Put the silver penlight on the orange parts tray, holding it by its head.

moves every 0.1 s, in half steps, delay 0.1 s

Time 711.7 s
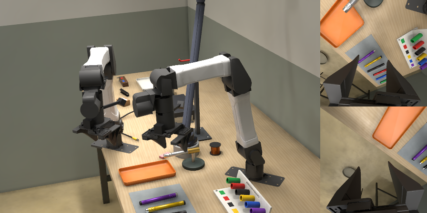C522 R441689642501600502586500449075 L500688621501600501586500449075

hold
R512500504500504500500 L505500494
R532500508499512497500 L514500482
R561500518499526497500 L523500469
R588500525499538497467 L529500457
R606506530499544497500 L528500458
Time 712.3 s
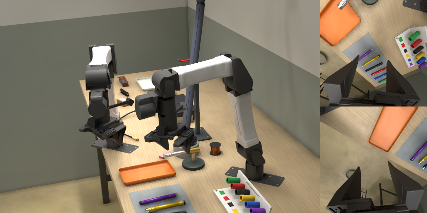C522 R450689644502600502579500439075 L503688617501600501586499449075

R611514533499548497500 L524500467
R613526534500550496500 L515500481
R617538536500550496500 L507500490
R611544533502548496500
R601544532501544498500
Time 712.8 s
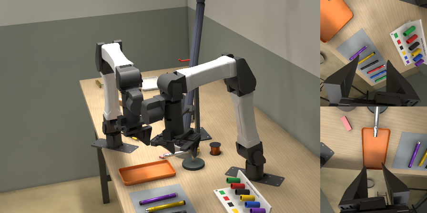C522 R479695652505600501547498412042 L507688611501600501586499449075

R578540527499536497500
R556536522501526498500
R532526512500514500500
R516514504
R506510501
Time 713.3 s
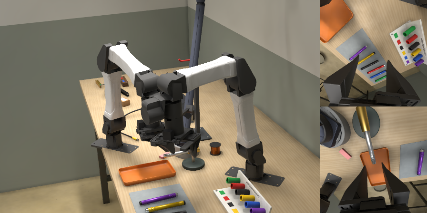C522 R494704657507600499525498403042 L507688611502600501586499449075

hold
hold
R501506503502500501500
R503514504
R505524503504500500500
R507534504
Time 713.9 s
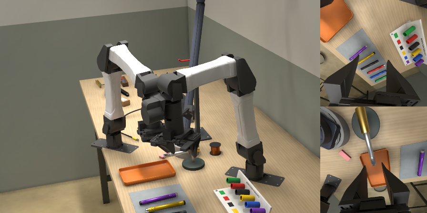C522 R494705657507600500524498403042 L507688611502600501586499449075

R509536505504498500488
R505528503
R504518502
hold
hold
